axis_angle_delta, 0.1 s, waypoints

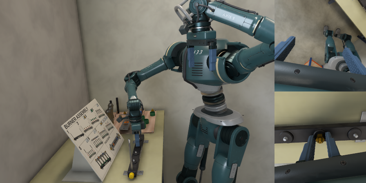R 416 -80 46, 0 0 -100, -33 -94 0, 25. L 290 308 475, 1 0 -100, 0 -100 0, 110. Base. Camera 842 1045 615, -36 -90 -24, -92 39 -8

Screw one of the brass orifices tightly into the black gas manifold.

right position: 0.0 0.0 0.1; rotation: 0.00 0.00 1.00 27.0
left position: 0.0 0.0 0.0; rotation: -0.62 0.78 -0.05 0.4
base: 0.0 0.0 0.0
